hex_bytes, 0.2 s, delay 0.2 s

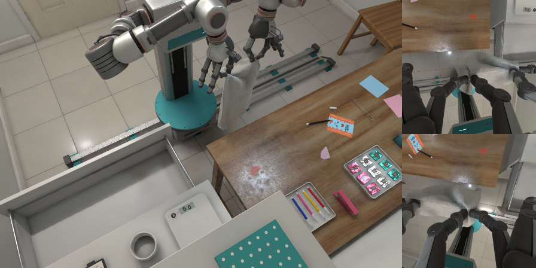R 93 751 669, 25 97 -5, -72 15 -67, 0, tips 0 -11 145, 23 100 132, 0 7 145, -23 99 132. L 199 740 731, -8 97 -24, -92 -17 -37, 1, tips 0 11 145, 23 -100 131, 0 -8 145, -23 -100 131. Base. Camera 1857, 1 87 49, 100 -1 0

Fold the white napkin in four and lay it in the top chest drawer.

7A68219B781E78781AFFF8008008008008008008008008008008008007A37949B57FD7857E7FFF800800800800800800800800800800800800800800800
